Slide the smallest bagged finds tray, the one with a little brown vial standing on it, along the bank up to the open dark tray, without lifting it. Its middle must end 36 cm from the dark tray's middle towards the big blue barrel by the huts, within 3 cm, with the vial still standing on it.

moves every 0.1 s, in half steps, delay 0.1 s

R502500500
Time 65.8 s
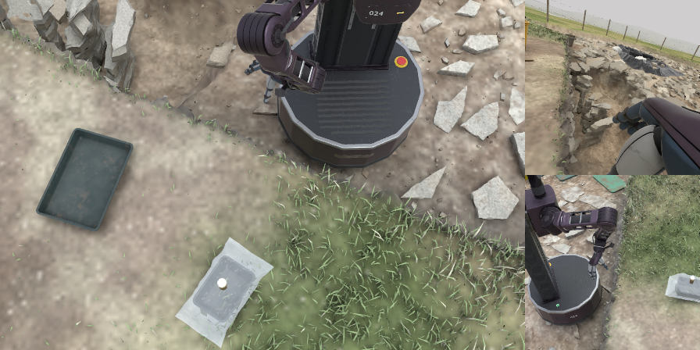C569 R506862456453588490451484586081t513490603i518589604m503590605r489590602l476588586e509771435

R502498500498502500500
R500498500494508499500
R496496497486518499500
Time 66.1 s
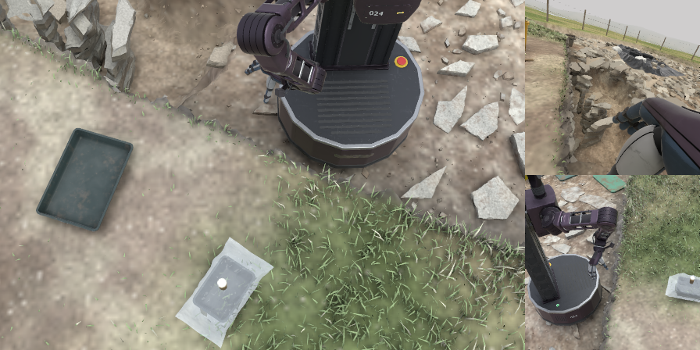C569 R506862455453588490452484586081t513490603i518589604m503590605r489590602l476588586e509771435

R493496495476532498500e470480529
R491494492466546496500e460472544
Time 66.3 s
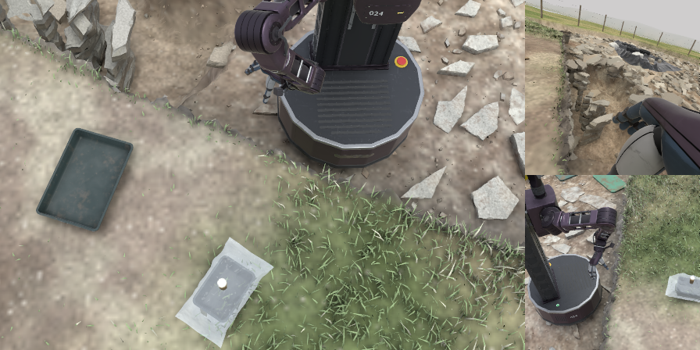C569 R506861455453588489456488589081t513490603i518589604m503590605r489590602l476588586e507770437

R492496488459560493500e445468559
R495496485451572489500e436472574
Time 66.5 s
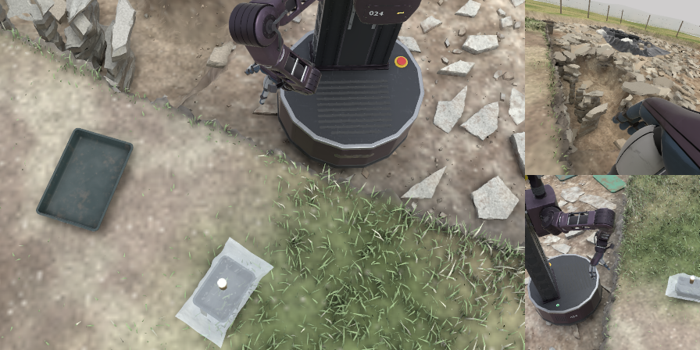C569 R505861454452587486469498595081t513490603i518589604m503590605r489590602l476588586e504768440

R502498478446582484500e429478589
R510500469443592478500e427490601
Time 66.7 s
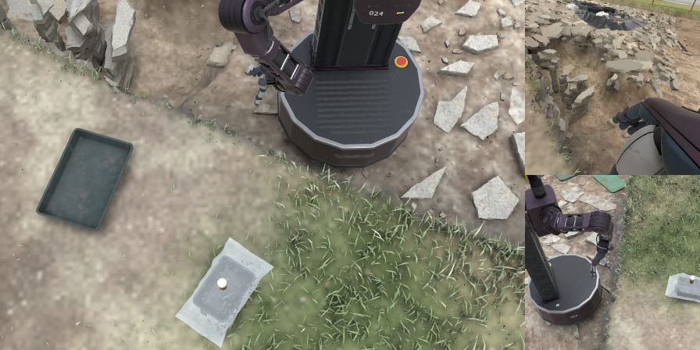C569 R504861453452586484493515599081t513490603i518589604m503590605r489590602l476588586e498765447

R520502459442600471500e426508607
R530502446444606463500e430528607
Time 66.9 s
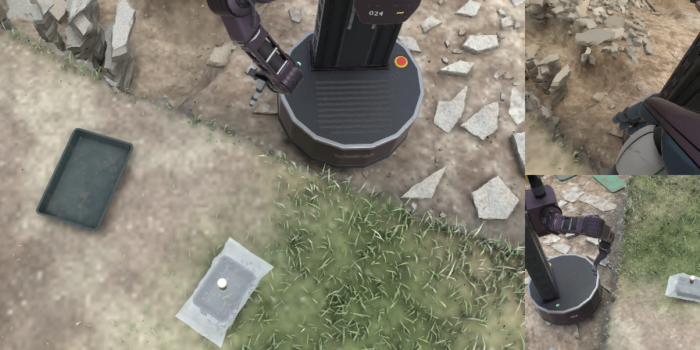C569 R505861450452586482524533591081t513490603i518589604m503590605r489590602l476588586e491763457

R542498434447608454500
R553492420451606444500
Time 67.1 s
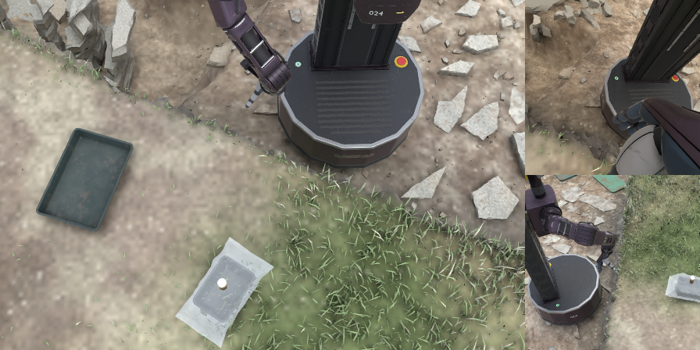C569 R507861445455588481558544569081t513490603i518589604m503590605r489590602l476588586e484765467

R563480408457602435500e452584585
R571468399464596427500e461602570
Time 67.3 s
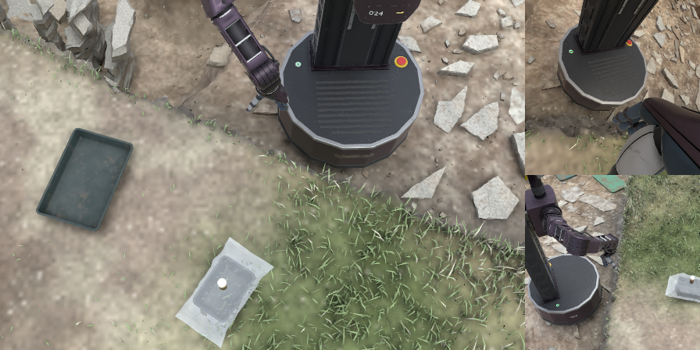C569 R512860437465592481585540535081t513490603i518589604m503590605r489590602l476588586e478771477

R576454394470586419500e475610546
R579440390477576415500e486610524
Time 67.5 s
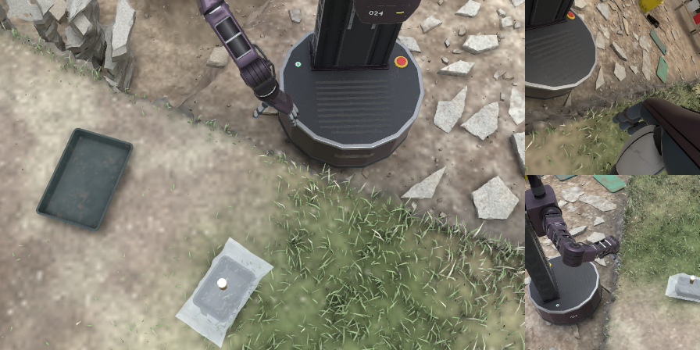C569 R519858428480595478598520500081t513490603i518589604m503590605r489590602l476588586e474780484

R578428392483564414500e497608504
R575420400487552416500e506598487
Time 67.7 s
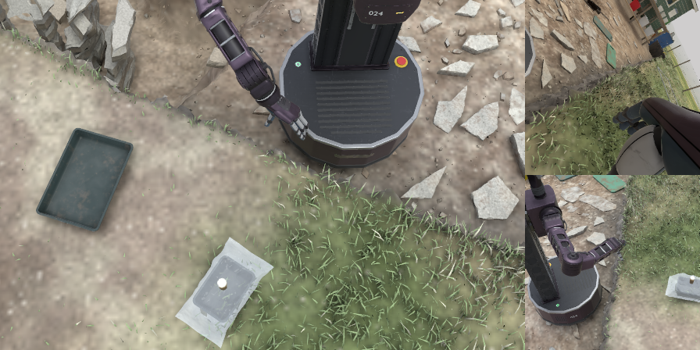C569 R527852417501596472596491473081t513490603i518589604m503590605r489590602l476588586e473791487

R571416411492540421500e513584474
R566418425494530430500e519572465
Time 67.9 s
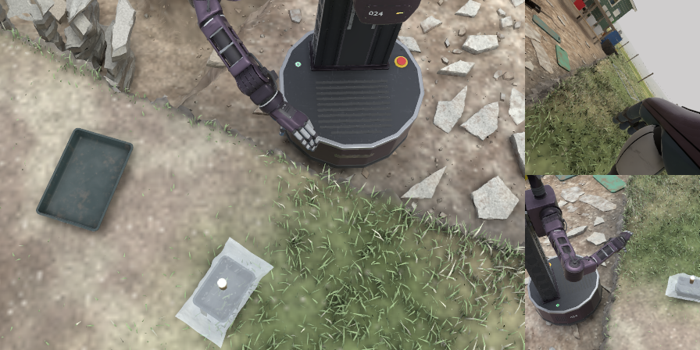C569 R535844406522591465582463457081t513490603i518589604m503590605r489590602l476588586e473801486

R558422437497522438500e521564463
R549432452497514449500e521550465
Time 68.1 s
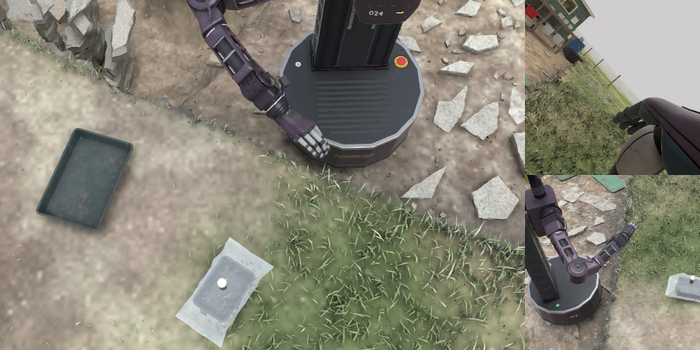C569 R542836398540583460565444449081t513490603i518589604m503590605r489590602l476588586e475808483

R537446464497508459500e518534469
R527462476499504473500e512520478
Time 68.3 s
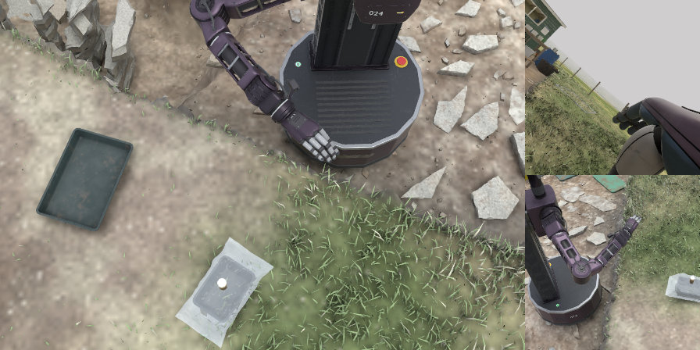C569 R547829393552574457551433447081t513490603i518589604m503590605r489590602l476588586e477814479

R516478489499502486500
hold
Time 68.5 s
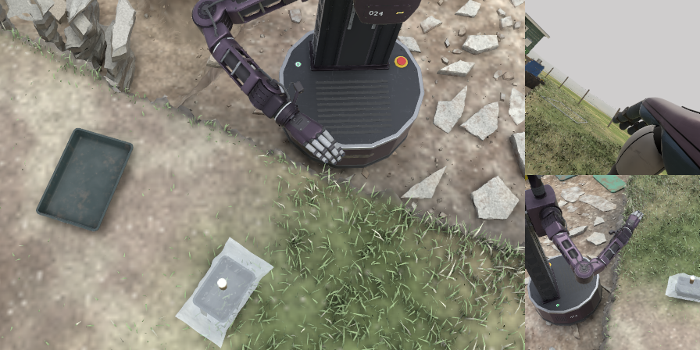C569 R550824390559568456543428446081t513490603i518589604m503590605r489590602l476588586e478815477

hold
hold
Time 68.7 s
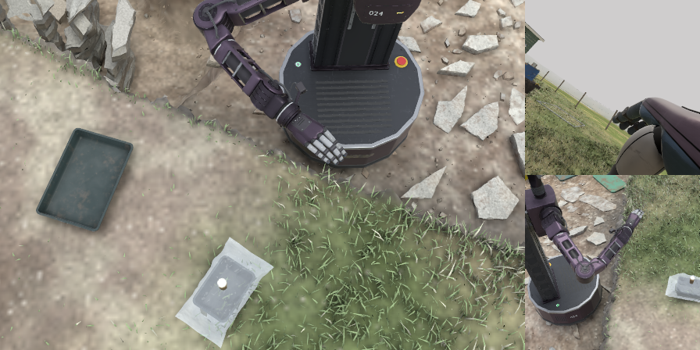C569 R551823390560566455541426446081t513490603i518589604m503590605r489590602l476588586e478816476

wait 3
R504498501
hold
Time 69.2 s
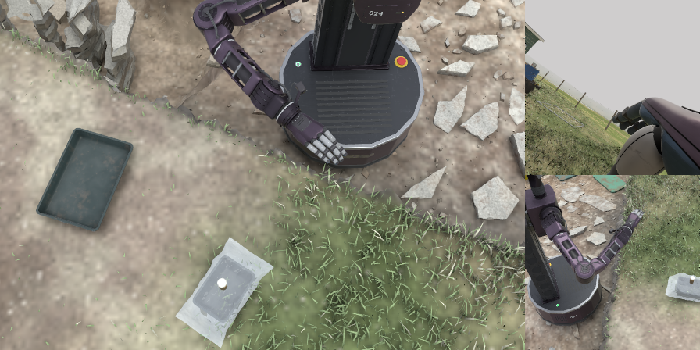C569 R551823390560566455541426446081t513490603i518589604m503590605r489590602l476588586e478816476

hold
hold
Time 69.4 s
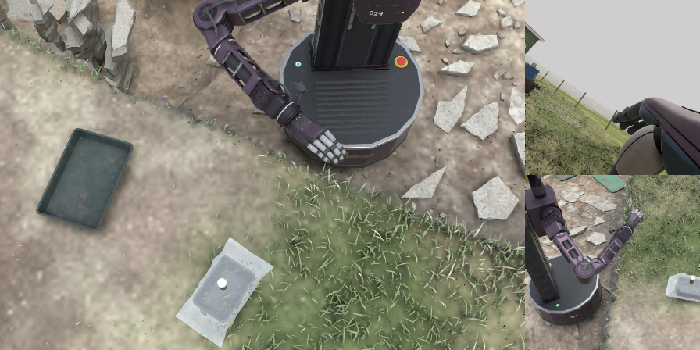C569 R551823390560566455541426446081t513490603i518589604m503590605r489590602l476588586e478816476

R502500500t516508500i501508496m500511497r499512495l499501499
Rt518514501m500514495r498514494
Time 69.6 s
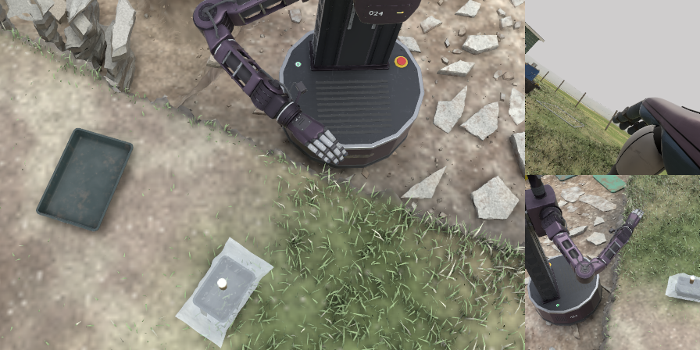C569 R551823390560566455541426446081t513490603i518589604m503590605r489590602l476588586e478816476

Rt515527502m500513496r498514493
Rt508533499i501507497m500508498r499508496l500502499
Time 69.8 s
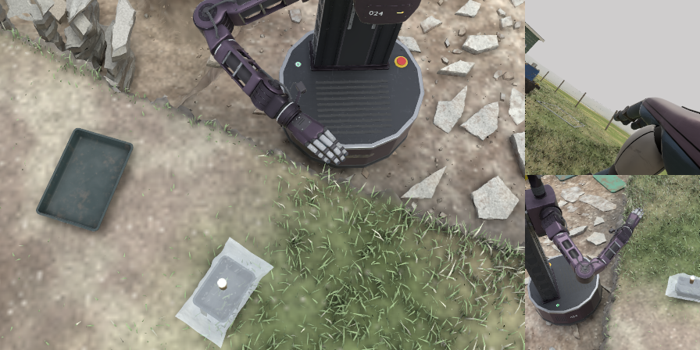C569 R551823390560566455541426446081t527499604i518593603m503601602r488601598l476587586e478816476

Rt504535494m500505499
Rt503535489i501507497m500505499
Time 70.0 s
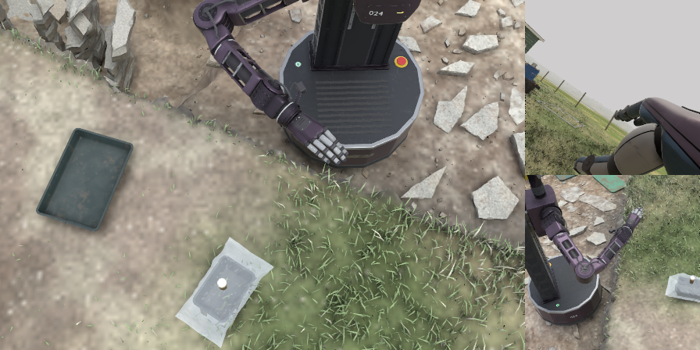C569 R551823390560566455541426446068t532520605i519596601m503606601r488607595l476587586e478816476

Rt501532483i500504498m500504499
Rt499528480m500503499
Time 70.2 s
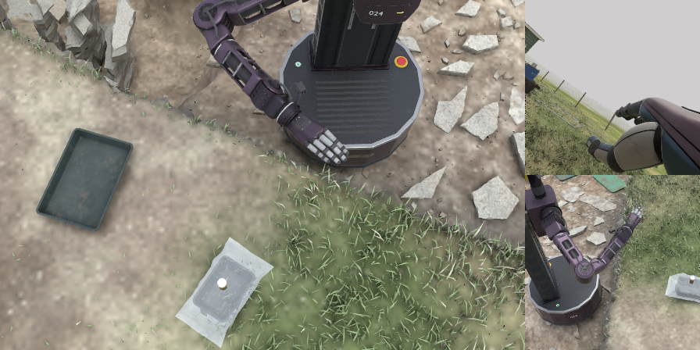C569 R551823390560566455541426446050t533541598i519599599m503609600r488607595l476589585e478816476

Rt497523478
Rt498514483
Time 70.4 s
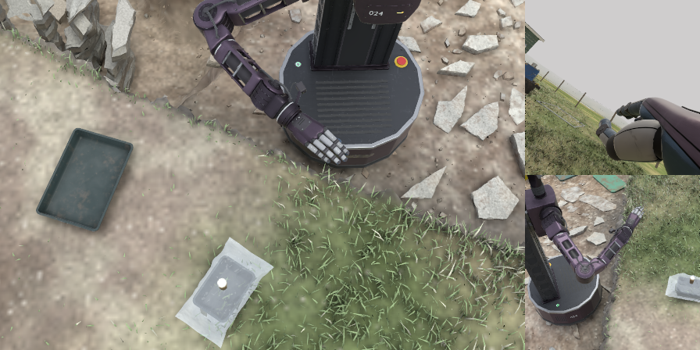C569 R551823390560566455541426446033t535560585i519601599m503610600r488607595l477589585e478816476

Rt504508487l499500500
Rt507504491
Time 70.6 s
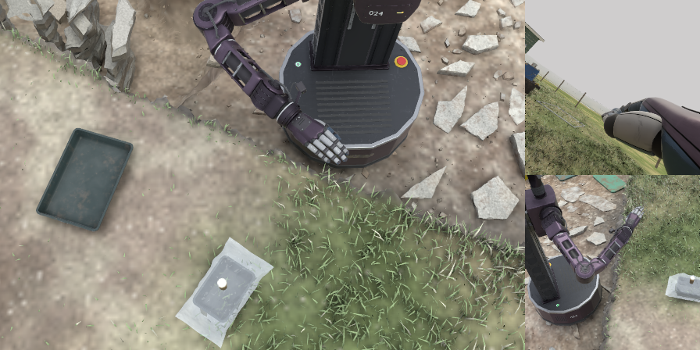C569 R551823390560566455541426446025t533568574i519601599m503610600r488607595l476589585e478816476

Rt508503492
R501498496500502500500t507503492
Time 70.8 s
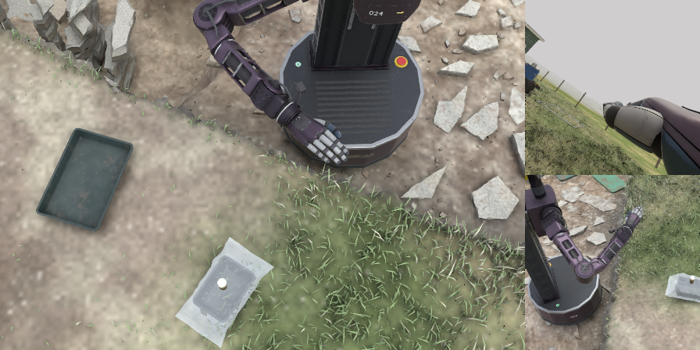C569 R551823390560566455541426446022t539571569i519601599m503610600r488607595l475589585e478816476

R495490481494506497500t505503494
R484478452486516489500t503502496e509512483
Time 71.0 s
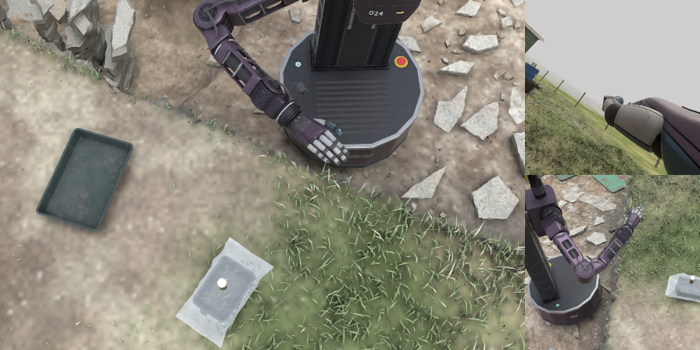C569 R550823389560566455540426446020t543573564i519601599m503610600r488607595l475589585e478816476

R470468417477530484500t501501497e518520469
R450460383471546483500t501501498
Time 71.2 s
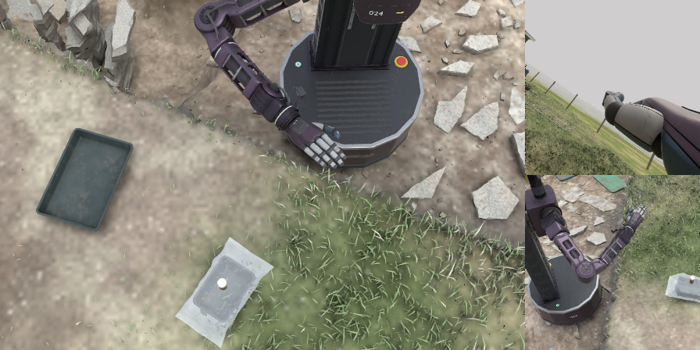C569 R548820384560560447534421448019t545574562i519601599m503610600r488607595l475589585e479817475

R430462359470562484500e536522437
R412472344477576492500e544516425
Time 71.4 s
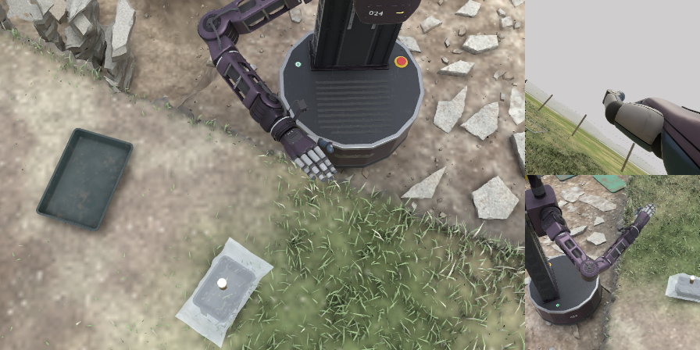C569 R543816371553551432521415452019t545575560i519601599m503610600r488607595l475589585e481819470

R400492342490586500500e552506414
R396510353506590511500t500500499e559496409
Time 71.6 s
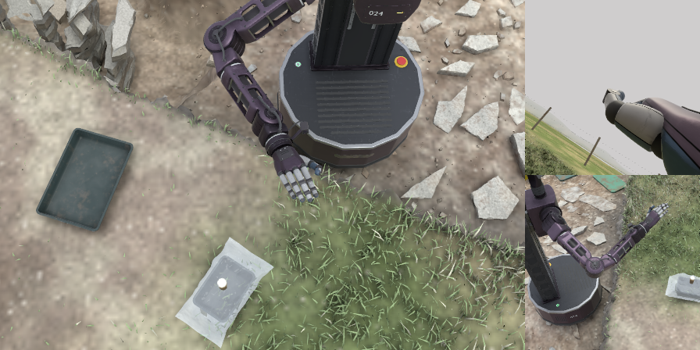C569 R533814355535545418506411455018t545575560i519601599m503610599r488607595l475589585e485821463

R404524379521588520500e563484410
R419532408536580527500e564472414
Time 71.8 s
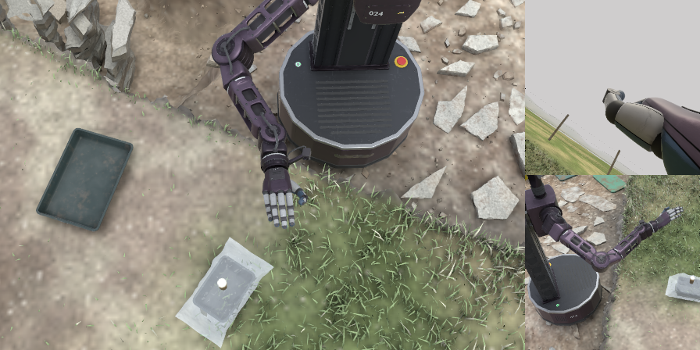C569 R522815341508548413496413452018t545575560i519601599m503610599r488607595l475589585e491821454

R436532438545568530500
R454526463548554529500
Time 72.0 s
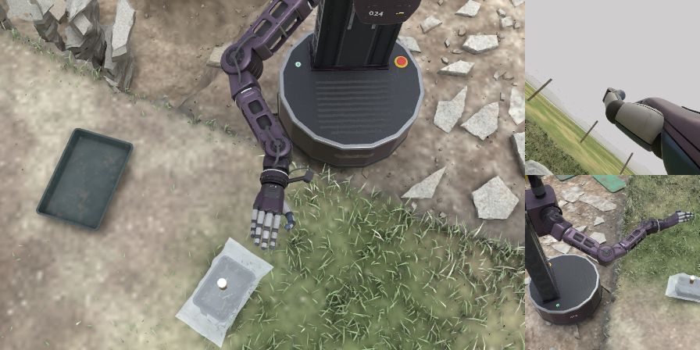C569 R513819333482558421489419443018t545575559i519601599m503610599r488607595l475589585e497819446

R471516483542540524500
R483508495532526516500
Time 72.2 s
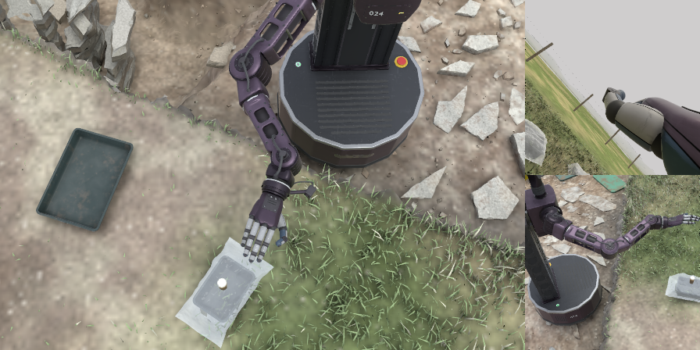C569 R508822330464568435486428432018t545575559i519601599m503610599r488607595l475589585e502815439

R492502499519514509500
R498498502
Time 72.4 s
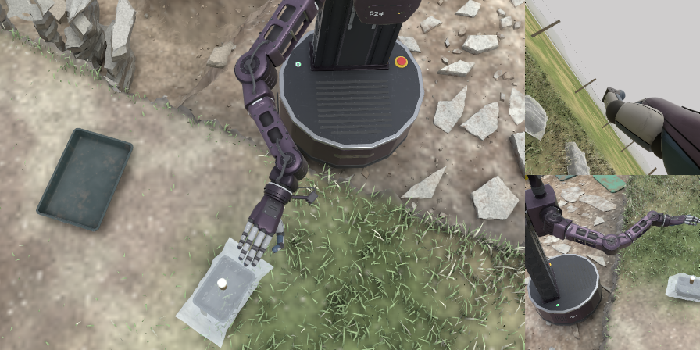C569 R506823330457572445484434427018t546575559i519601599m503610599r488607595l475589585e506812436

hold
Rt499500500
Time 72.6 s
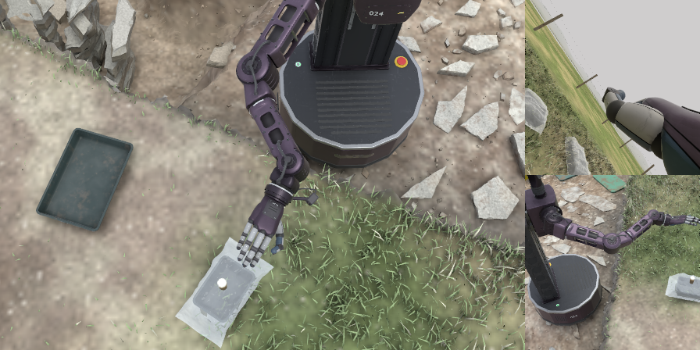C569 R506823330455572447483435426018t546575559i519601599m503610599r488607595l475589585e507811435

hold
hold
Rt501500500
hold
R502496502
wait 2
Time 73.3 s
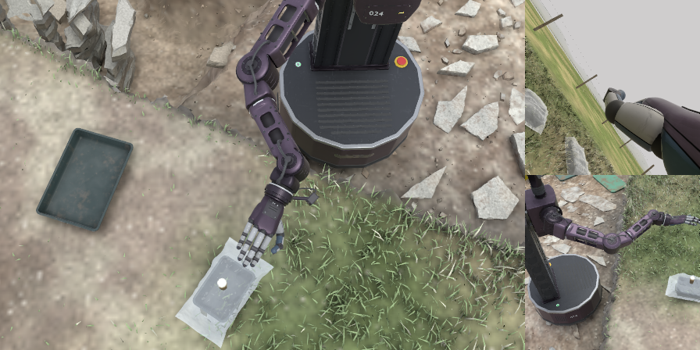C569 R506823330455572447483435426018t545575559i519601599m503610599r488607595l475589585e507811435

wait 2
R502502502
R502508502e498506500
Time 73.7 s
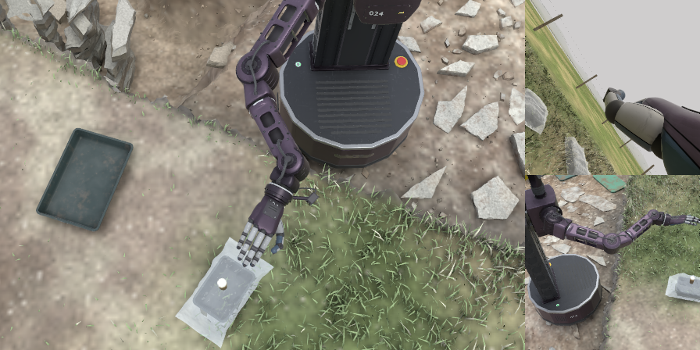C569 R506823330455572447483435426018t546575559i519601599m503610599r488607595l475589585e507811435

R502516502e498516500
R502524500e498526500
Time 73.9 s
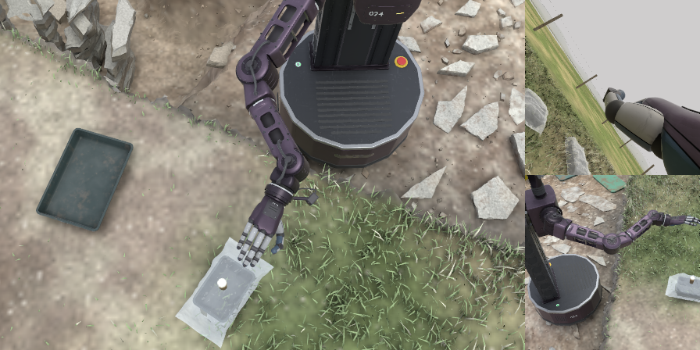C569 R506824330455572447483435426018t546575559i519601599m503610599r488607595l475589585e507812435

R502530500e500534500
R502538502e500542500
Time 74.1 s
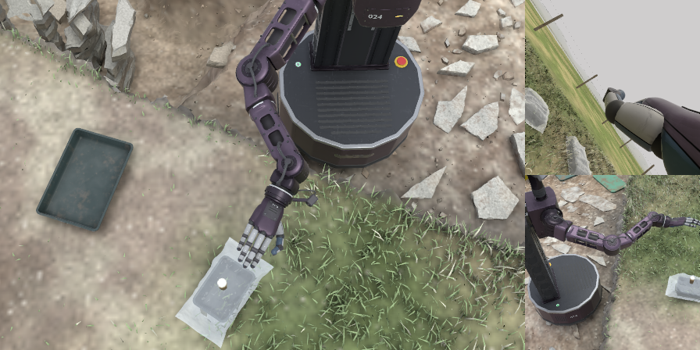C569 R506827330455572447483435426018t546575559i519601599m503610599r488607595l475589585e507814435

R502548502e500548502
R502556502e500552502
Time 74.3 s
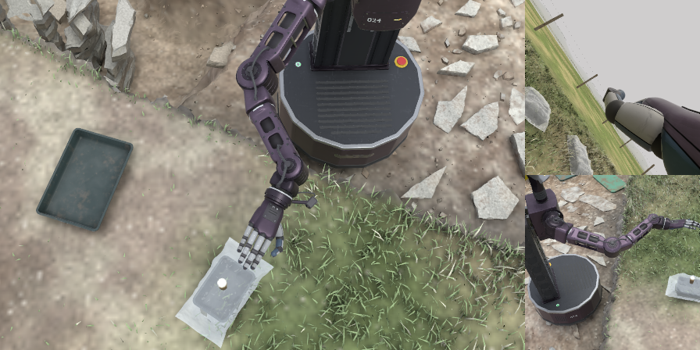C569 R506831330455572447483435426018t546575559i519601599m503610599r488607595l475589585e507818435

R500556500e500552500
R502550500e500550500
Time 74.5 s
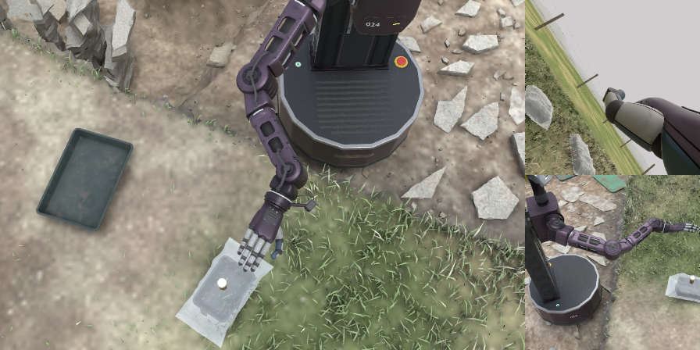C569 R506837330455572447483435426018t546575559i519601599m503610599r488607595l475589585e507823435

R502548502e500550500
R502546502e500550502
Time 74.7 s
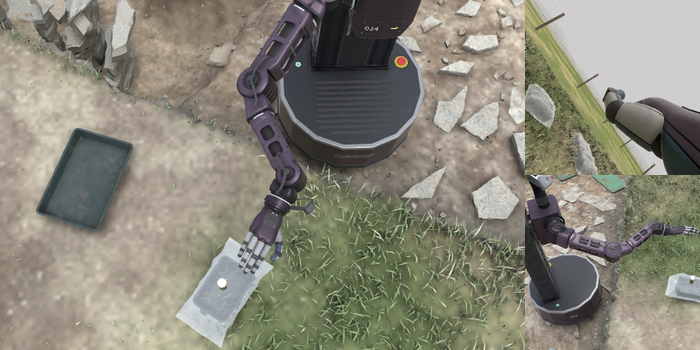C569 R506842330455572447483435426018t546575559i519601599m503610599r488607595l475589585e507828435

R502546502e500548502
R502542500e500544500
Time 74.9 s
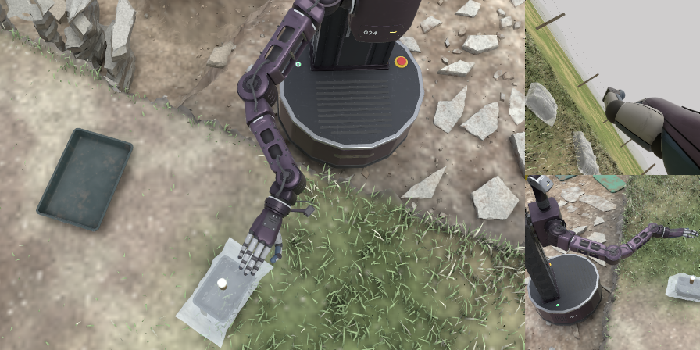C569 R506847330455572447483435426018t546575559i519601599m503610599r488607595l475589585e507833435

R502544502e500546500
R502542502e500544500
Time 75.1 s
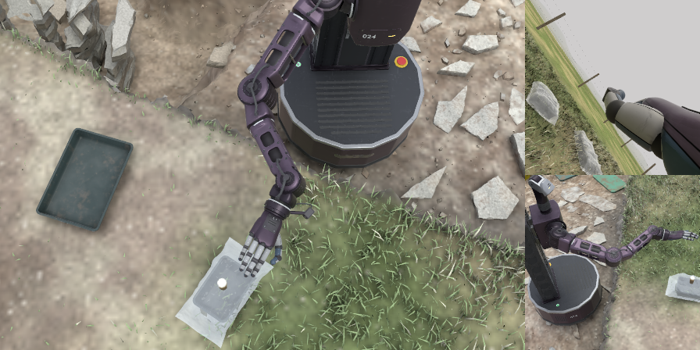C569 R506852330455572447483435426018t546575559i519601599m503610599r488607595l475589585e507837435

R502538502e500542500
R502536500e500540500
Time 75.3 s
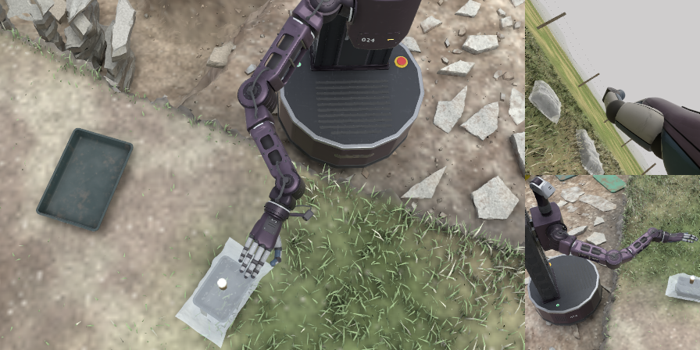C569 R506856330455572447483435426018t546575559i519601599m503610599r488607595l475589585e507842435

R500538500e500542500
R500540500t499500500e498542500
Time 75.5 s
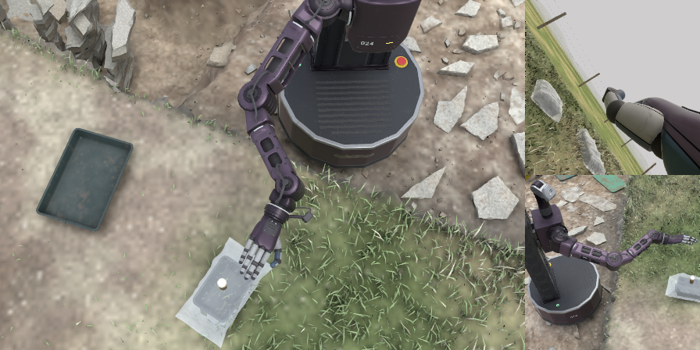C569 R506860330455572447483435426018t546575559i519601599m503610599r488607595l475589585e507846435

R502544502e498546500
R502546502e498550502
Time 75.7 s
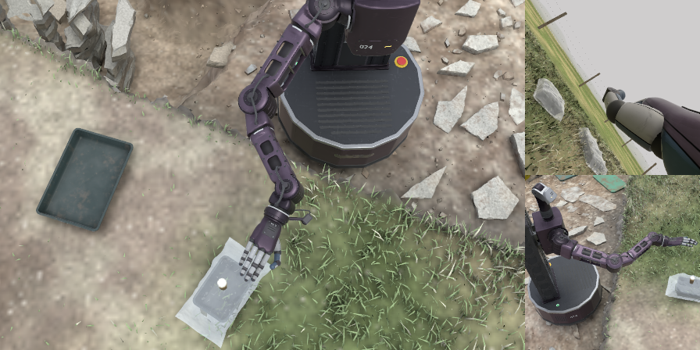C569 R506864330455572447483435426018t545575559i519601599m503610599r488607595l475589585e507850435

R502550502t501500500e500552502
R500546500e500548500
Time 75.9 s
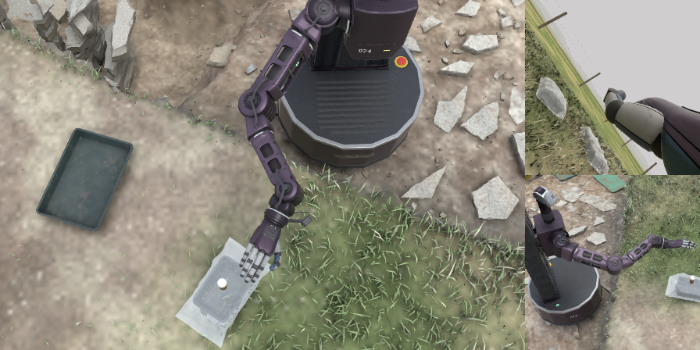C569 R506869330455572447483435426018t545575559i519601599m503610599r488607595l475589585e507855435

R502546500e500548500
R502546502e500550500
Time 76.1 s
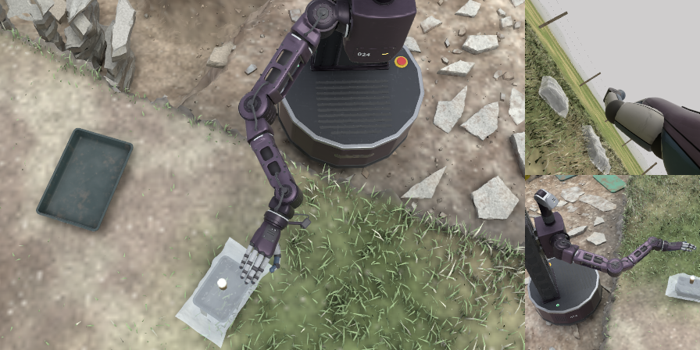C569 R506874330455572447483435426018t546575559i519601599m503610599r488607595l475589585e507859435

R502544502e500548502
R500540502e500544500
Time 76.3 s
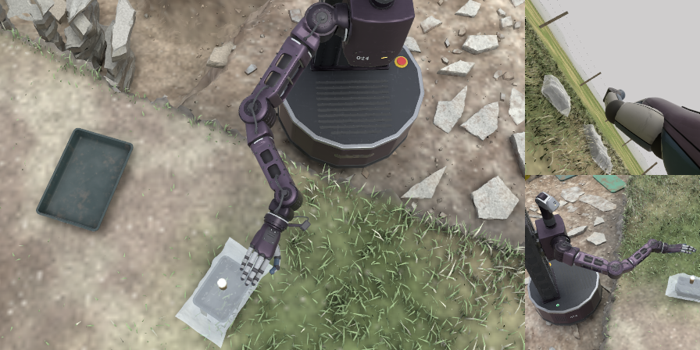C569 R506879330455572447483435426018t546575559i519601599m503610599r488607595l475589585e507864435

R502540500e500542500
R502542500e500544500
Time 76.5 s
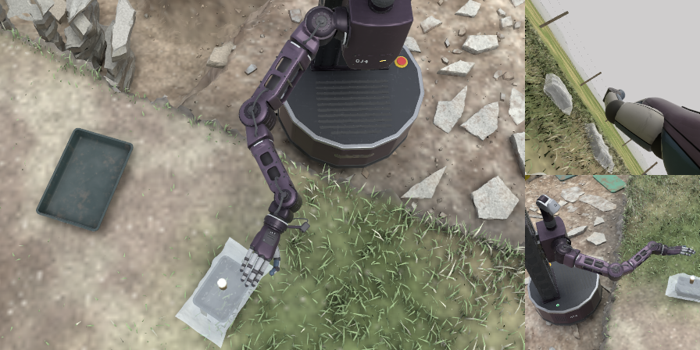C569 R506883330455572447483435426018t546575559i519601599m503610599r488607595l475589585e507869435

R502544500e500546500
R500544502e500548500
